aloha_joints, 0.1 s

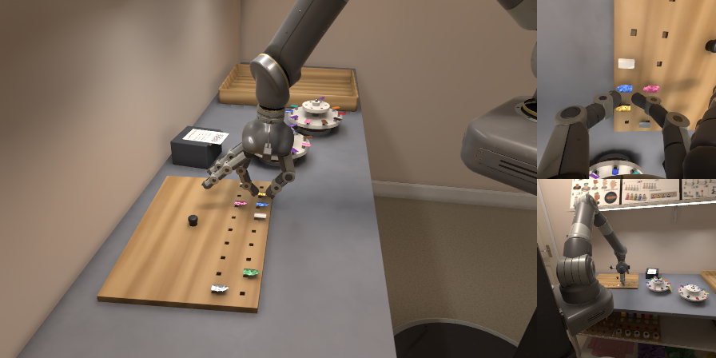R joints -55 47 -25 106 29 36 -48, 513 315 68, 6 5 -100, 72 68 8, 15, tips 0 -20 176, 30 125 157, 0 18 178, -30 125 157. Torso joints 776. Base. Camera -113 880 580, 63 -59 -50, -67 -74 2
[-0.960, 0.823, -0.444, 1.846, 0.503, 0.624, -0.834, 0.10, 0.000, -0.020, 0.176, 0.030, 0.125, 0.157, 0.000, 0.018, 0.178, -0.030, 0.125, 0.157, 0.776, 0.000, 0.000, 0.000]

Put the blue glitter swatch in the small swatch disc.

[-0.949, 0.818, -0.432, 1.852, 0.519, 0.612, -0.841, 0.10, 0.000, -0.021, 0.176, 0.030, 0.125, 0.157, 0.000, 0.019, 0.178, -0.030, 0.125, 0.157, 0.776, 0.000, 0.000, 0.000]
